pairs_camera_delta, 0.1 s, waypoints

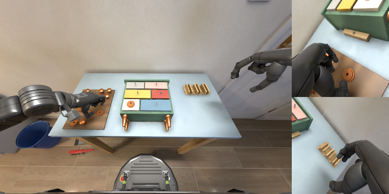R 344 -54 339, 0 60 80, -33 -75 57, 55, tips 15 12 125, 24 81 125, 6 82 125, -10 40 66, -22 39 59. L -239 63 484, 0 60 80, -51 69 -52, 29, tips 16 -17 107, 16 -77 108, 6 -44 74, -10 -40 66, -22 -39 60. Base. Head 0 46. Camera 468, 0 -60 -80

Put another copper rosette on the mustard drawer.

R: position x=+0 y=+0 z=+0 rotation rx=+0.3 ry=+0.2 rz=+0.2 grip=+1 thumb thumb_x=+0 thumb_y=-1 thumb_z=+0 index index_x=+0 index_y=+0 index_z=+0 middle middle_x=+0 middle_y=+0 middle_z=+0 ring ring_x=+0 ring_y=+0 ring_z=+0 little little_x=+0 little_y=+1 little_z=+0 | L: position x=-1 y=+22 z=+28 grip=+1 thumb thumb_x=-1 thumb_y=+1 thumb_z=+1 index index_x=+0 index_y=+0 index_z=+0 middle middle_x=+0 middle_y=+0 middle_z=+0 ring ring_x=+0 ring_y=+0 ring_z=+0 little little_x=+1 little_y=+0 little_z=+0 | base forward=+0 left=+0 turn_left=+0.0 | head pan=+0.3 tilt=-0.1
